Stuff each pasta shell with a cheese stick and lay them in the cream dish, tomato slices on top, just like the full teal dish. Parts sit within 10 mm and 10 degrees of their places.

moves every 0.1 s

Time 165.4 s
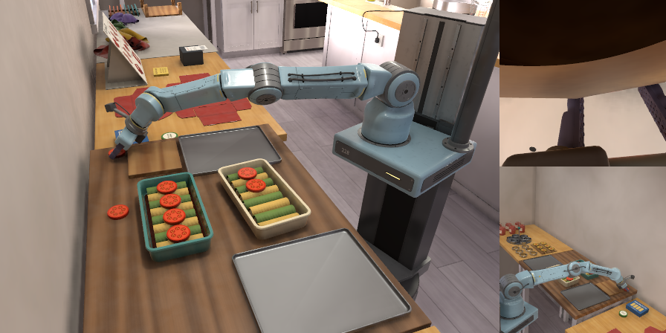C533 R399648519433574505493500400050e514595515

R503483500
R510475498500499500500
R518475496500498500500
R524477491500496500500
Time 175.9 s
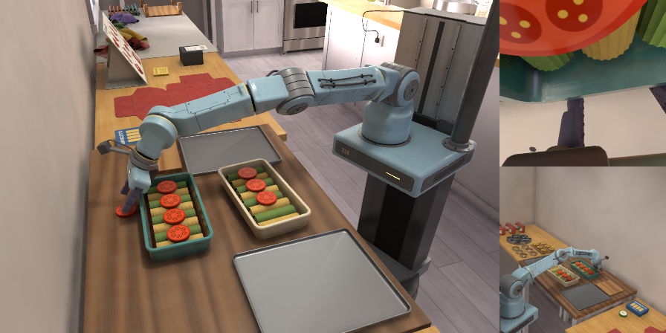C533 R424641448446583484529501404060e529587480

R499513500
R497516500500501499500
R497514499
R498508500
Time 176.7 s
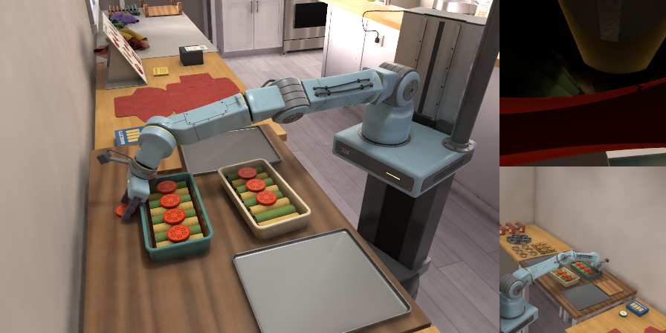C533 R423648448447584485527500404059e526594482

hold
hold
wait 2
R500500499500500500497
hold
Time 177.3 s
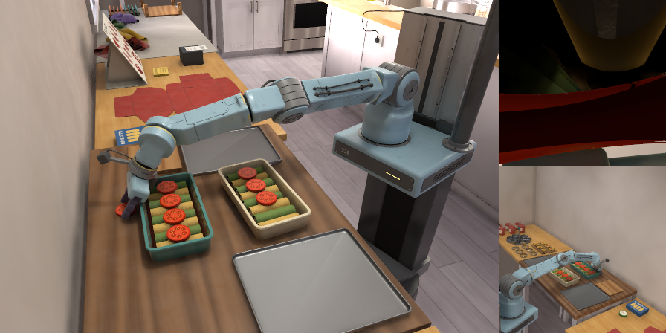C533 R423647448447584485527500404052e526594482

R500500500
hold
hold
hold
R500491500
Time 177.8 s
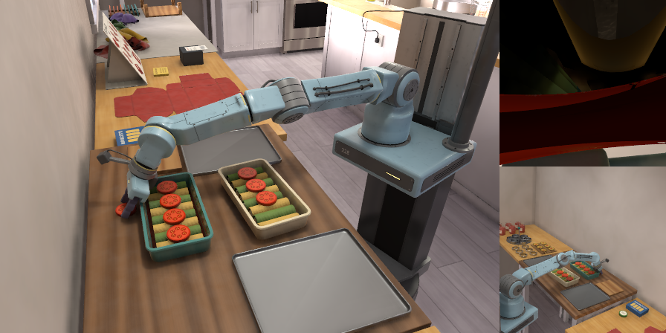C533 R423647448447584485527500404050e526594482

R500480500
R502468501
R504463500500499500500
R512472498499495500500
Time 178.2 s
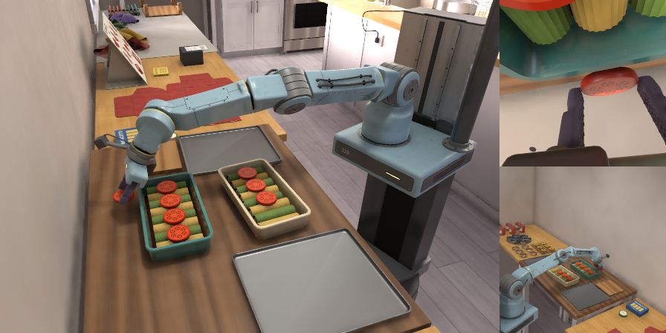C533 R424635448447584485528500404050e528585481

R520488495500492500500
R525496493500491500500
R527496493500489500500
R535496492500486499500
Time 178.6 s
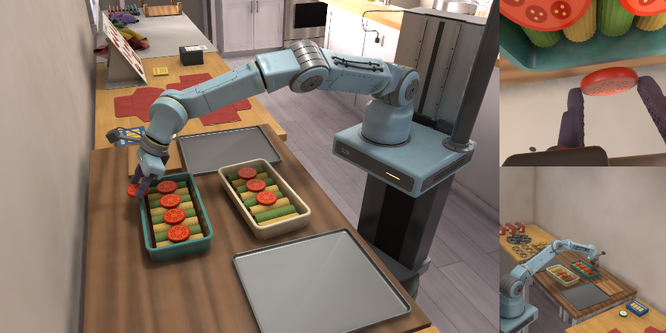C533 R432632446449583478539500408050e536568477

R545498489500482499500
R552498486500479500500
R553498486500479500500
R555498486500478499500
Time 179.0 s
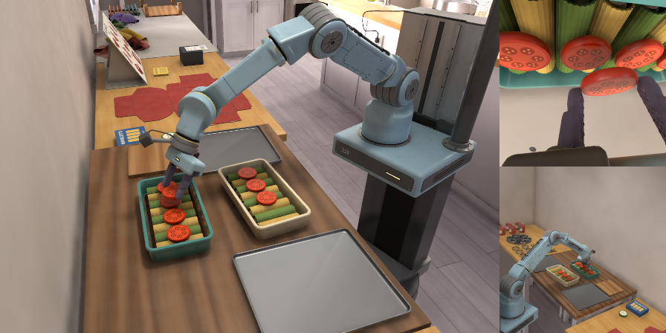C533 R455630440458583463567500425050e545549482

R555498487500478499500
R555498487500478499500
R555498487500478499500
R555498487500478499500
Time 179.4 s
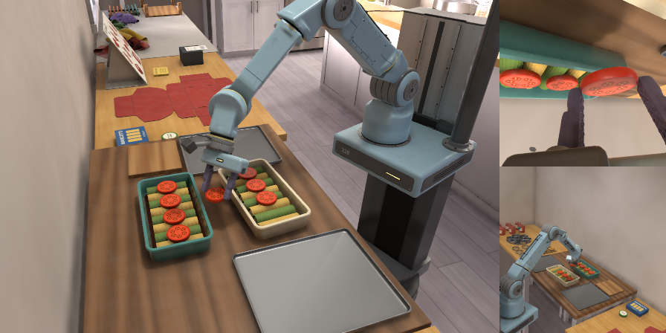C533 R480629434473583452588501452050e549536491

R554498487500478499500
R552498488500479499500
R550498489499480499500
R538499492499484499500
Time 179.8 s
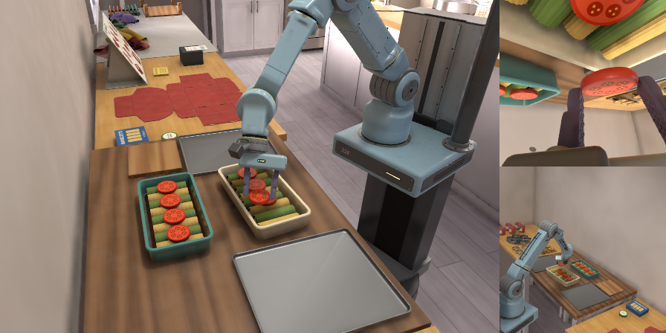C533 R504628428490583446598500482050e553530496

R526499494500489499500
R513500497500494499500
R505500499
R499501501500500500500
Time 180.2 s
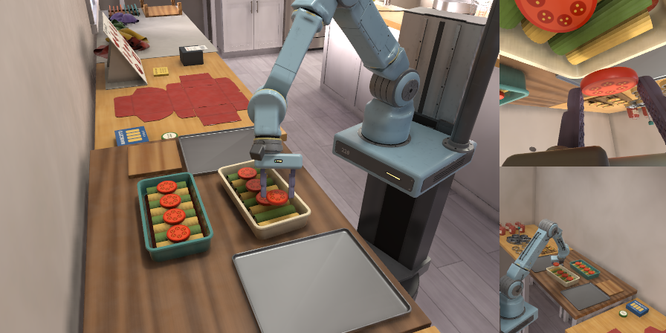C533 R511628427497583445600500493050e554529497

R499500500
hold
hold
hold
R501507500498500499500
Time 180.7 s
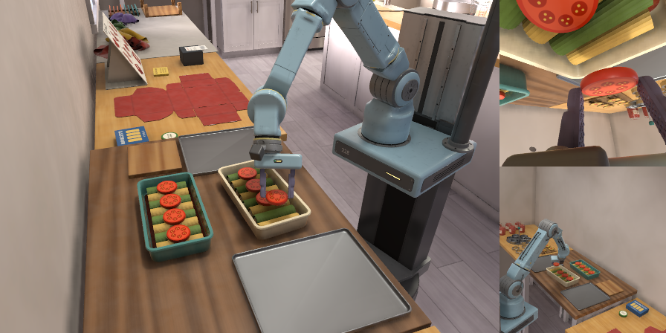C533 R511628427496583445600500493050e554529497

R501514500496500499500
R500518500496500499500
R501518500497500499500
R501516500
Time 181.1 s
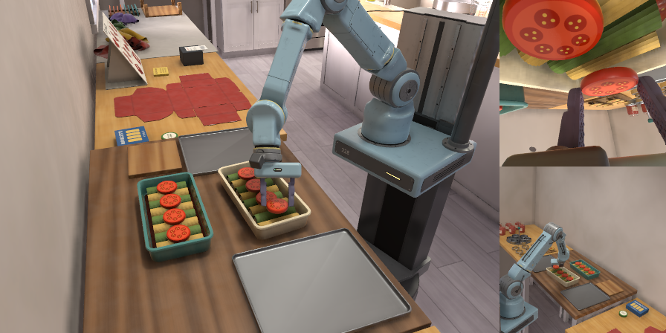C533 R511635427497580441600498493050e546534501

R500512500500500500506e488509506
R501506500500500500500e493505504
hold
R500500500
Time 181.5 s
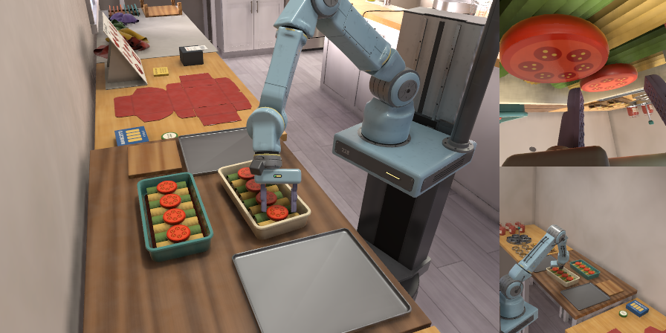C533 R512638427498580440600498493056e543536502

hold
hold
hold
R499492500
R499484501500500500516
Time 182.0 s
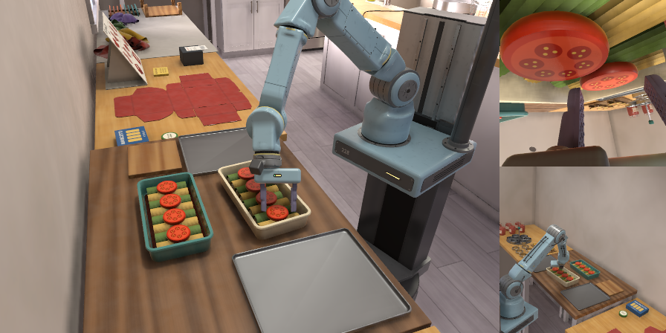C533 R511637427498580440600498493056e544535502

R502473502
R505464504
R512460511
R518461518
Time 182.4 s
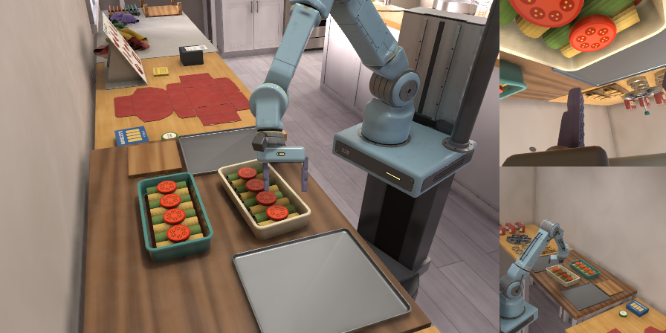C533 R514622429498580440600498493072e555525504

R520465520
R518470518
R514477514
R509485510
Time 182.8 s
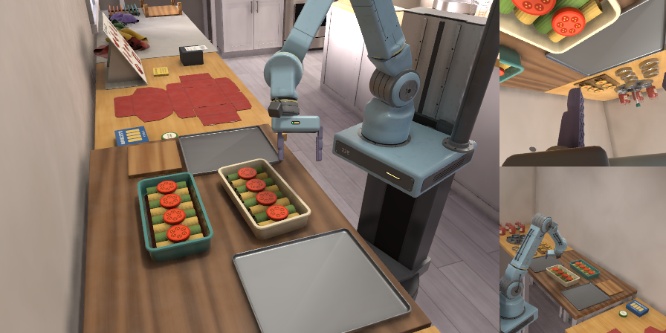C533 R522609437497580440600498493072e568515511

R504493505
R501498501
hold
hold
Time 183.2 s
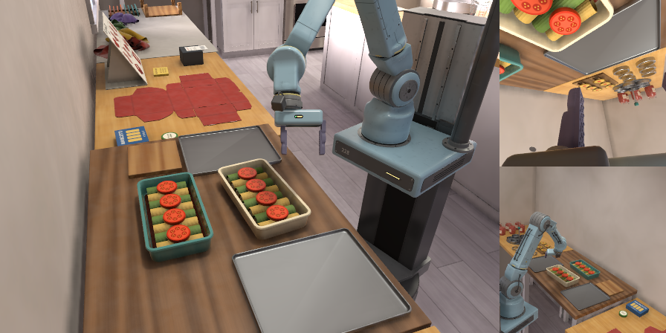C533 R523607439498580440600498493072e570513512

hold
hold
hold
hold
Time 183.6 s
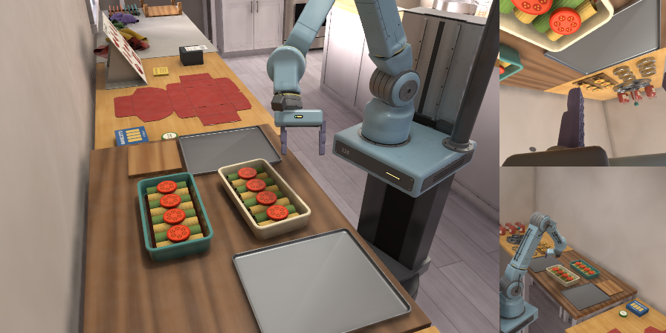C533 R523607439498580440600498493072e570513512

hold
hold
hold
hold
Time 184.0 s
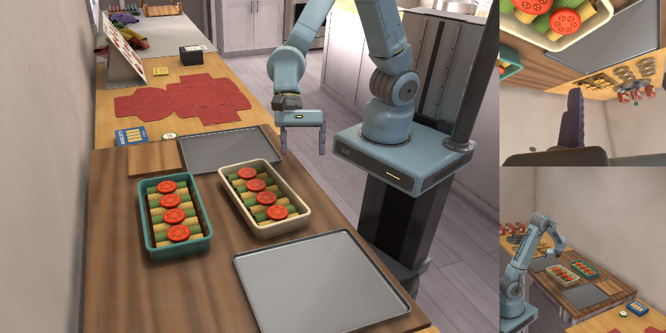C533 R523607439498580440600498493072e570513512

done
